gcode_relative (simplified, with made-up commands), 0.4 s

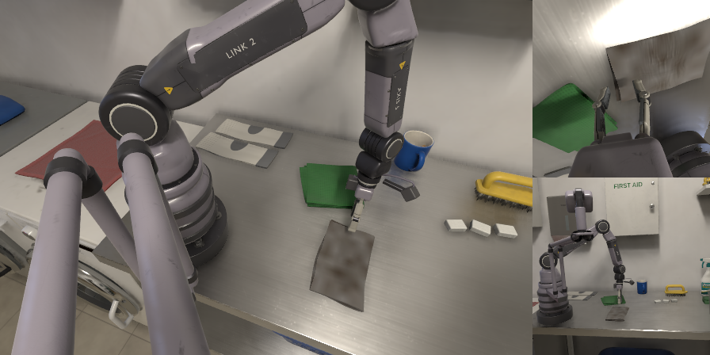R 359 -166 51, -13 -12 -98, -71 -68 18, 38. Camera 14 -426 569, 30 64 -71, 91 -42 0

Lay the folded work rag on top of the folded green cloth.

G91 G1 X1.1 Y0.2 Z-3.9 A0.0 B0.0 C0.0 S35.5
